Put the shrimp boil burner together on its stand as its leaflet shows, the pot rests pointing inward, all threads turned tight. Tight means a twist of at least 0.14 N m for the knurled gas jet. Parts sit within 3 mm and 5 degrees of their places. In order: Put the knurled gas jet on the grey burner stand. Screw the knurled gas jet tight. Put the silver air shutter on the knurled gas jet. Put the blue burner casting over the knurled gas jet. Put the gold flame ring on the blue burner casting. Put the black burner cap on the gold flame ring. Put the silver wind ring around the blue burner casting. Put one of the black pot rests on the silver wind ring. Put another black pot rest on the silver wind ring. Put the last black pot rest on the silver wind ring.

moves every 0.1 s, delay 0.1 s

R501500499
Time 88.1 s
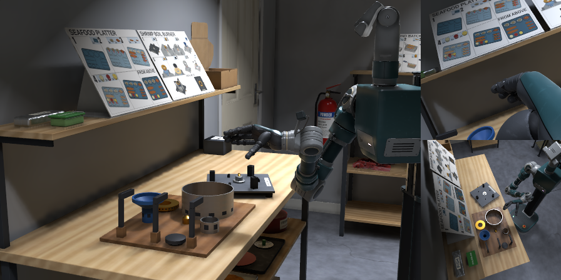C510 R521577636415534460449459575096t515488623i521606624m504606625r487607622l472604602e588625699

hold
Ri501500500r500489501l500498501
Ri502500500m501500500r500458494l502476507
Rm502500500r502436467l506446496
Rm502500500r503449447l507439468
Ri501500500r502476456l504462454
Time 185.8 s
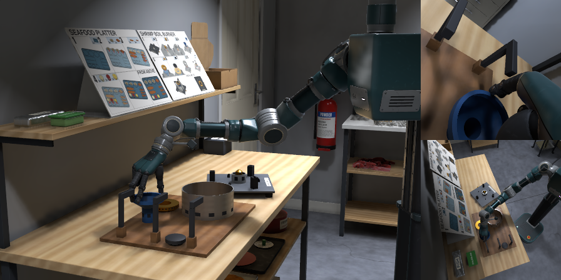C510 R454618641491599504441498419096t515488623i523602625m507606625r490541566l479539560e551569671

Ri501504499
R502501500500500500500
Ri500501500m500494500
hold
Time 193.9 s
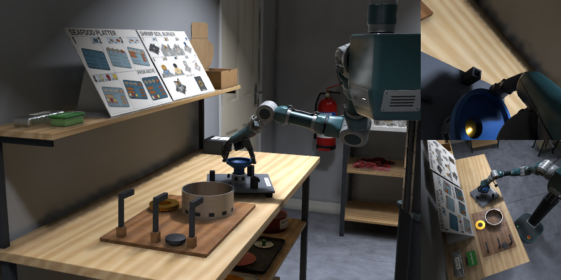C510 R529613741503599513406499533096t515488623i523604625m506605626r490543556l478542550e627575700

hold
hold
hold
R500497499i500501500
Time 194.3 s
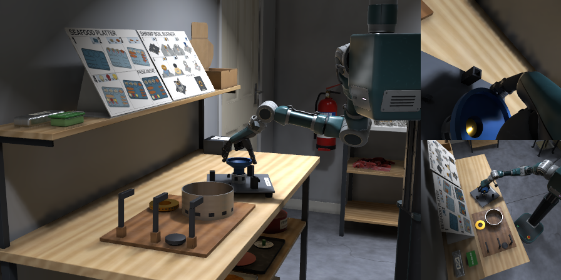C510 R529614741503599513406499533096t515487623i523606624m506605626r490543556l478542550e627575700

R501486499i500499500
R499476496500498501500i500499500m500501500r500499501l500499501
R489476486500493500500i501500500r500497503l501497503
R478482476500487500500t500503501i500494501m500498500r500498510l501497509
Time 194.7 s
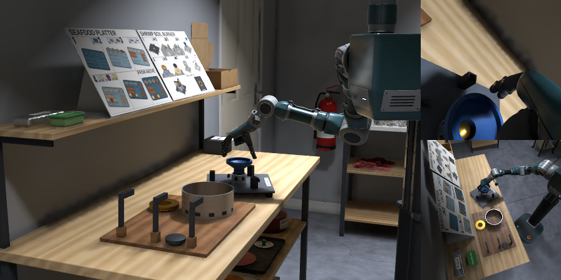C510 R528607740502599513405498531096t515487623i523605624m506605626r490542556l478541551e628574701

R470492468500483500500t500508502i500489501m500492500
R466502464500481500500t500512502i500486501m500489500
R465508464500480500500t500511501i500488500m500489500
R466510465500480501500t500510500i500489500m500489500
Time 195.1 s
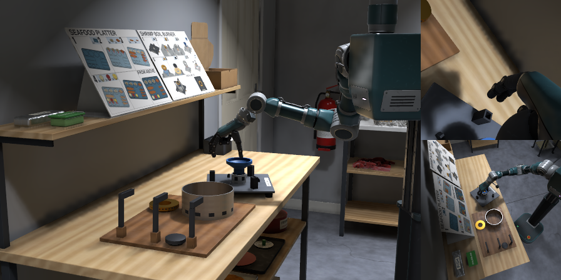C510 R515605726500599513400499505082t515497625i524592626m506596626r490540566l479539559e620571706

R467511464500480501500t500508500i500489500m500488500
R467512464500480501500t500509500i500489500m500488500e469503498
R467512465500480501500t500509500i500495500m500488500
R467513465499481501500t500508500i500495500m500495500
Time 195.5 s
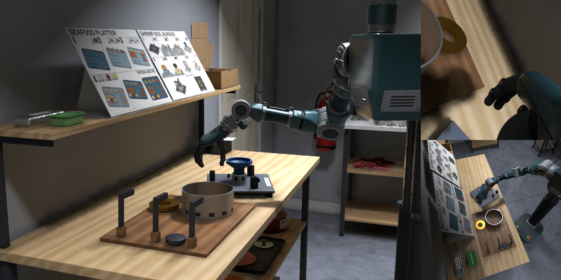C510 R500610711495599513403499475057t515508625i524578626m506582626r490540566l479539560e607571707

R467513465499481501500t500508500i500497500m500494500
R467514465500481501500t500500499m500498499
R467514465500481501500t501510498i499492499m500491498r500500498l500501499
R468514466499481501500t500502500i500499500m500499500r500500501l500501500
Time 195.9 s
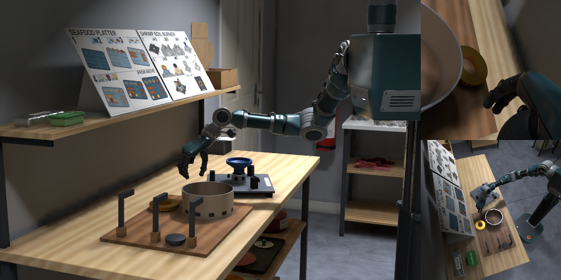C510 R485617696492599510414498449045t515515625i524575626m506575625r490540566l479539560e592572703

R469514468499481501500t500507500i500497500m500497500r499500500
R472513470500483500500t500500501i501503500m500503501r500500501l500500501
R478509476500487500500
R486506484500491501500t500499500
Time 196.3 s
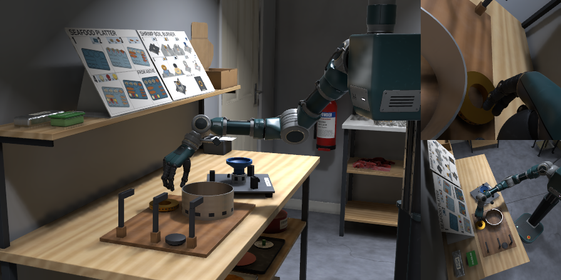C510 R471623683490599507431498428038t515520625i524572625m506573625r490540566l479539560e574572694

R494502492i500501500
hold
R502499499
hold
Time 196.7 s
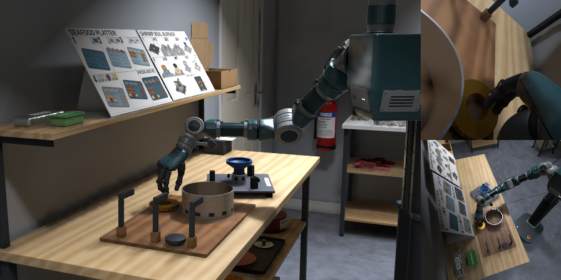C510 R468624680489599506435497424040t515520625i524574625m506574625r490540566l478539560e568571691

R501501499
R501509498
R502517497500500499500
R503519497
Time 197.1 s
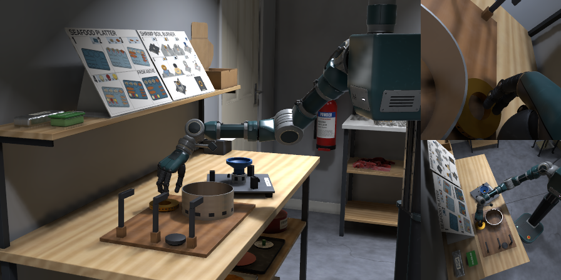C510 R468627679489599506435497424040t515520624i524574625m506574625r490540566l478539560e568572690

R502516498
R502514498
R501511499
R501506499
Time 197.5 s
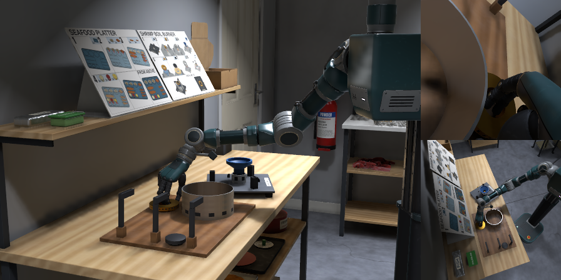C510 R469635679490599506435498424040t515520624i524574625m506574625r490540566l478539560e567573688

hold
hold
Rt500503500i500498500m500497500
Rt500505500i500495500m500495500
Rm500495500
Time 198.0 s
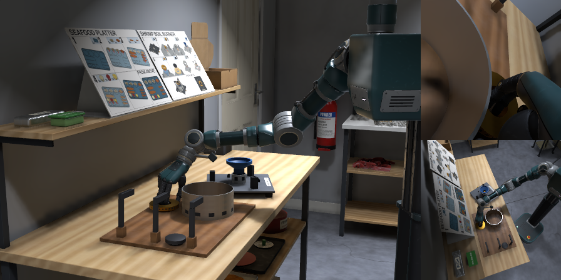C510 R469635679490599506435498424038t515520624i524573625m506573625r490540566l478539560e567573687

Rt500505500i500495500m500495500
Rt500505500i500495500m500495500
R501500499500500500500t500505500m500495500
Rt501506500i499500500m500500499
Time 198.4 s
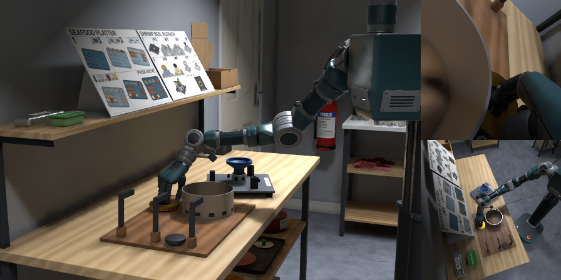C510 R469635679490599506435498424028t514524625i524567625m506568626r490540566l478539560e567573687

Rt501506500i500501500
Rt501506500
Rt501507499
Rt501508498i500496499m500497499
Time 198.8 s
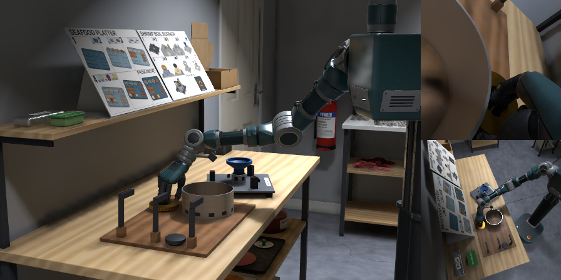C510 R469635679490599506435498424025t515528625i524568626m506569625r490540566l478539560e567573687

Rt502521493i498489497m500490497r500500498l500500498
Rt504533486i498482495m499483494r500500497l501500497
Rt505536483i497481494m499482493
Rt505536483i498481494r500500497l501501497
Rm499483493r500500497
Ri498481493l500500498
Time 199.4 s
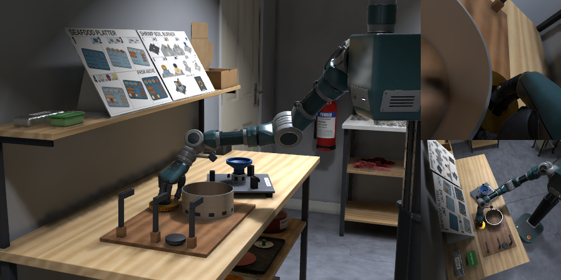C510 R469635679490599506435498424021t514531624i523566625m506567625r490540562l479540556e567573687

Rr500500497l500500498
R501499498
R501496499r500501497l500501498
R501491499499500501500
R502486500495500505500
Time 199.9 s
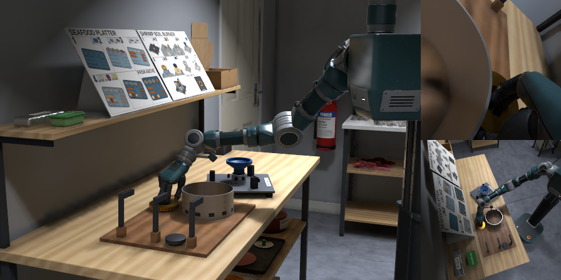C510 R469635679490599506435498424021t514531624i523566625m506567625r490540559l479540553e567573687

R502482500492500508500r500501498l500501498
R502482501492500508500t505534484m499481491
R502484501493500507500
R502488500495500504500i498479493m499480491r499501499
